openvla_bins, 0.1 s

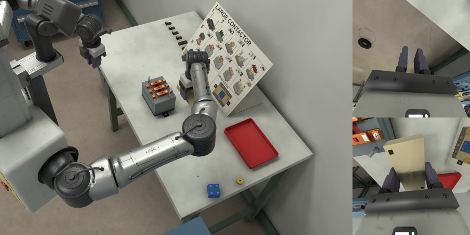R 59 -101 1384, -8 58 81, 87 -36 35, 58. L -326 -221 1380, -9 58 81, 74 58 -34, 18. Base. Camera 1188, 9 -58 -81

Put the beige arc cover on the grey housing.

114 120 126 126 128 129 128 128 128 128 128 128 128 48 128 128 128
